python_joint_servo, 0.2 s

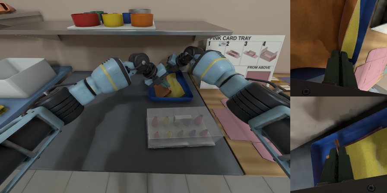R joints 114 13 -68 37 -97 51 27, 824 -127 71, 60 43 -68, 1 -85 -52, 2. L joints 109 8 -69 66 -91 60 -123, 636 -105 72, 16 -70 -70, 2 -71 71, 3. Torso joints 349. Base. Head 2 44. Camera 216 2 393, 72 2 -70, 3 -100 0
right.servo_j([1.990, 0.226, -1.190, 0.638, -1.692, 0.886, 0.469])
right.gripper.move(0.002)
left.servo_j([1.907, 0.136, -1.208, 1.160, -1.582, 1.050, -2.153])
left.gripper.move(0.003)
torso.move(0.349)
base.move(0.000, 0.000, 0.000)
head.move(0.029, 0.770)

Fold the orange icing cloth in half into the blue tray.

right.servo_j([2.008, 0.226, -1.244, 0.633, -1.749, 0.908, 0.470])
right.gripper.move(0.005)
left.servo_j([1.930, 0.072, -1.239, 1.092, -1.605, 1.067, -2.146])
left.gripper.move(0.005)
